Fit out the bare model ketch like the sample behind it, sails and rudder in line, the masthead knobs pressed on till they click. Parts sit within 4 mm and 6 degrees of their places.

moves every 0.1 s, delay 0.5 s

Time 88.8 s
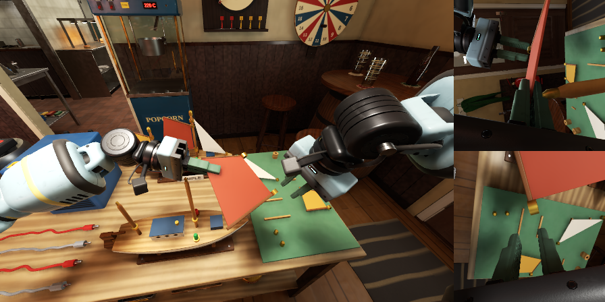C539 R537581312482596524447470579023e621525283 L495569317596524489480594529002e384566272 E492539

R542534517495509497500 L481453495516507507500e498467499
R541535517495509497500 L477463494519508508500e495471495
R540536517495509497500 L472478493523509510500e492479491
R539537517495509497500 L469493492526510511500e489488488
R538538517495509497500 L467501492528511512500e487490485
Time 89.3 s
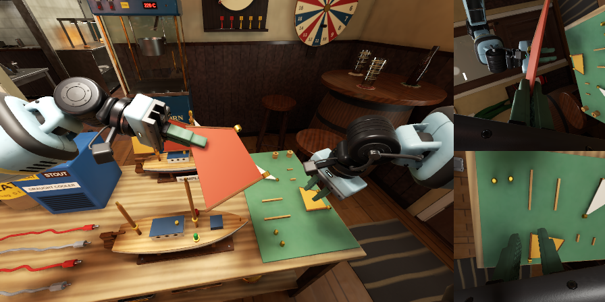C539 R560599322490598515460482590023e631535274 L488546315593535488475584549002e382552272 E492539

R536539515495508497500 L466506492529512512500
R535538515496507497500 L465507493530512513500
R529533512497506498500 L468509494526511512500
R520523509498505499500 L474507495521509509500
R512514505499503499500 L483505496514506506500
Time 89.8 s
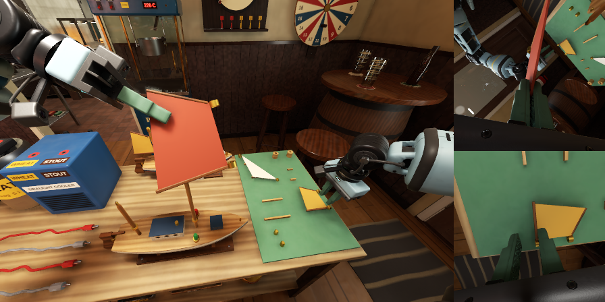C539 R582618331496600506475493597023e633542272 L473533311583555493473551582002e378538269 E492539

R505506502 L493502498506502503500
L499500500
R500499500500500500500 L500500500500500500500
R500499500
L500500500
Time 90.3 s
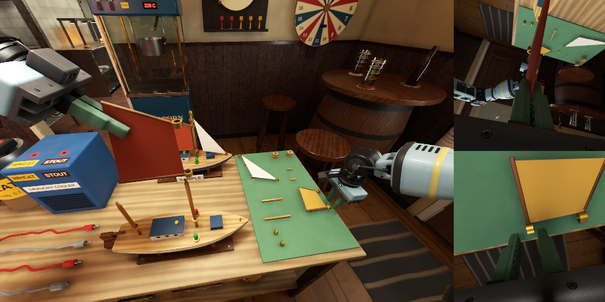C539 R597636337500600500486500599023e630547276 L457537308570571508486503599002e370538260 E492539

R500503500 L500503501
R499509500 L500508502499500500500
R499514500 L499511502
R499516500 L499512501e497503496
R500513500 L499513500e496504495
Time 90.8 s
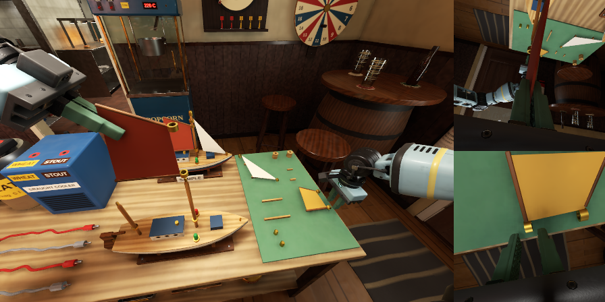C539 R597636338500600500487501599023e630548277 L456537308569572509487500599002e369538258 E492539

R500509500e497501504 L500514499e496505495
R500505500500500500493 L500519499
R499502501 L500524500
R500502499500500500493 L500531500
R500501500500500500494 L500534500
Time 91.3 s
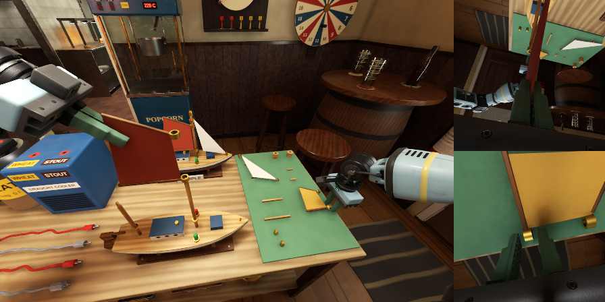C539 R597642338500600499487501599023e629550278 L456542309569572509487500599002e369540257 E492539

R500500500500500500496 L499533499
L499531499
L500526499e496508493
R500500500500500500497 L500520500
L500516500
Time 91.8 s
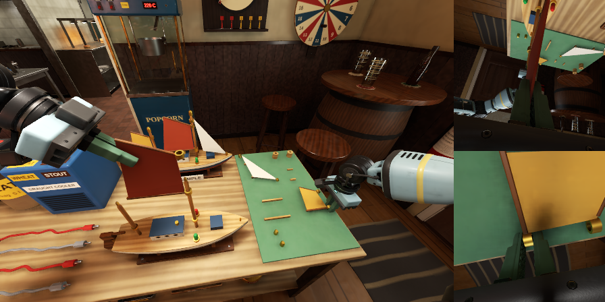C539 R597644338500600500487501599010e628550279 L456555308569572509487500599002e367545255 E492539

R500500500500500500497 L500515500
L500517500
L500519499
L499520499
L499520500
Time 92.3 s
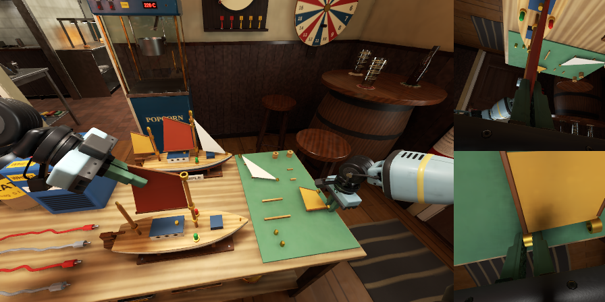C539 R597644337500600500487501599010e628550279 L456569308570571509487500599002e365551251 E492539

L500517500
L500512500
L500506500
L500502500
hold
